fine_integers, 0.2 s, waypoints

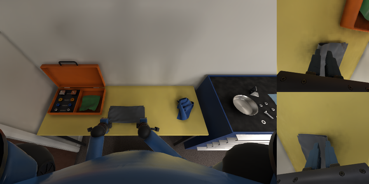R 379 -33 39, 55 0 -84, -84 0 -55, 16. L 378 225 39, 55 0 -83, 83 0 55, 16. Base. Head 0 57. Camera 100 0 887, 54 0 -84, 0 -100 0
37873,-3286,3896,-18960,18865,-5608,1591,37799,22522,3894,18860,18949,5681,1626,0,0,0,-3,10014

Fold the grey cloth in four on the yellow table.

37104,-3385,5090,-19123,19028,-5384,2191,37030,22423,5088,19023,19113,5460,2226,13,0,0,-7,10012
